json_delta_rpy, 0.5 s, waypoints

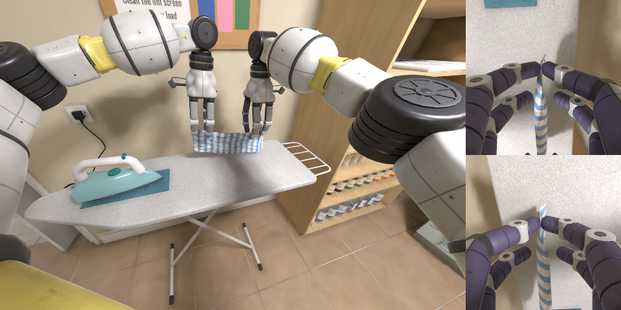R 843 86 1019, 0 0 -100, -88 -47 0, 0, tips 29 -16 234, 29 8 234, -29 36 234, -29 -36 234. L 725 313 1053, -6 11 -99, 88 47 0, 0, tips 29 8 232, 29 -16 231, -29 -31 235, -29 31 234. Camera 159 22 1355, 79 20 -58, 25 -97 0

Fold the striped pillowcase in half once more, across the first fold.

{"right": {"position": {"x": -0.1, "y": 0.3, "z": -9.4}, "rotation": {"roll": -1.5, "pitch": -0.6, "yaw": 0.0}, "thumb": {"thumb_x": -0.2, "thumb_y": 22.0, "thumb_z": -10.2}, "index": {"index_x": 0.0, "index_y": -33.5, "index_z": -18.3}, "middle": {"middle_x": 0.0, "middle_y": 0.4, "middle_z": 0.1}, "ring": {"ring_x": 0.0, "ring_y": 0.3, "ring_z": -0.1}}, "left": {"position": {"x": -0.1, "y": -1.5, "z": 5.7}, "rotation": {"roll": -0.6, "pitch": 0.4, "yaw": 0.0}, "thumb": {"thumb_x": 0.0, "thumb_y": -17.0, "thumb_z": -8.4}, "index": {"index_x": 0.0, "index_y": 23.9, "index_z": -10.3}, "middle": {"middle_x": 0.0, "middle_y": 0.2, "middle_z": -0.3}, "ring": {"ring_x": 0.0, "ring_y": -0.2, "ring_z": -0.4}}}
